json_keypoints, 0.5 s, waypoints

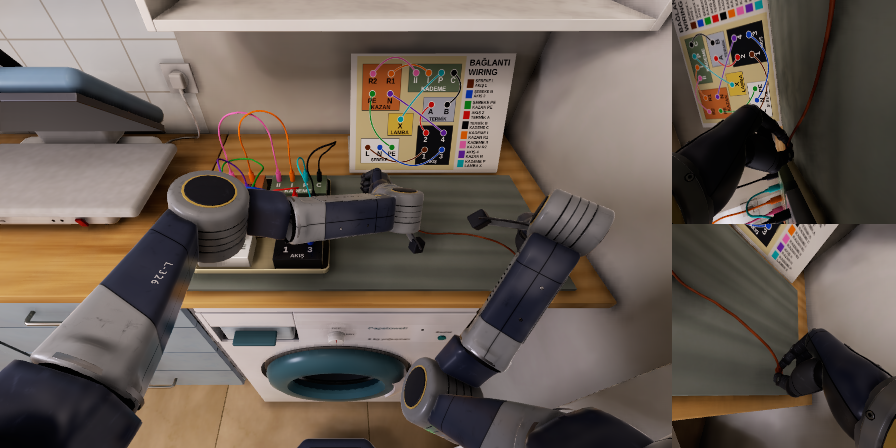R 459 -366 964, -9 -21 -97, 92 -38 0, 1, tips 15 36 124, 16 58 126, 7 45 63, -10 43 56, -22 42 51. L 650 -58 939, 44 62 -65, -82 57 0, 0, tips 15 -37 124, 17 -58 126, 6 -44 69, -10 -40 62, -21 -40 56. Base. Head 0 48. Camera 113 -2 1450, 67 0 -75, 0 -100 0
{"right": {"points": [469.5, -340.6, 1080.7, 449.1, -362.1, 963.9, 468.3, -370.0, 963.9], "thumb": [15.2, 35.9, 124.1], "index": [15.9, 58.2, 126.3], "middle": [6.5, 45.1, 62.7], "ring": [-10.2, 42.8, 55.6], "little": [-22.0, 41.9, 50.8]}, "left": {"points": [597.3, -132.7, 1016.2, 641.9, -52.2, 938.5, 658.2, -63.7, 938.6], "thumb": [14.8, -36.7, 123.9], "index": [17.3, -57.8, 126.0], "middle": [6.4, -43.9, 69.1], "ring": [-10.0, -40.1, 61.6], "little": [-21.3, -40.1, 55.6]}, "base": [0.0, 0.0, 0.000], "head": [0.000, 0.839]}

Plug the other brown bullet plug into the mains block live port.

{"right": {"points": [483.1, -319.8, 1098.8, 468.0, -330.3, 979.8, 486.5, -338.1, 979.8], "thumb": [15.8, 47.9, 120.1], "index": [18.0, 45.1, 121.8], "middle": [6.5, 45.2, 62.8], "ring": [-10.5, 42.5, 56.0], "little": [-21.4, 41.4, 51.3]}, "left": {"points": [568.5, -93.5, 1132.4, 594.0, -40.2, 1027.4, 610.9, -51.0, 1027.9], "thumb": [19.4, -60.0, 114.3], "index": [20.4, -32.7, 115.3], "middle": [6.5, -44.0, 63.4], "ring": [-9.9, -41.1, 57.4], "little": [-21.1, -40.6, 52.3]}}
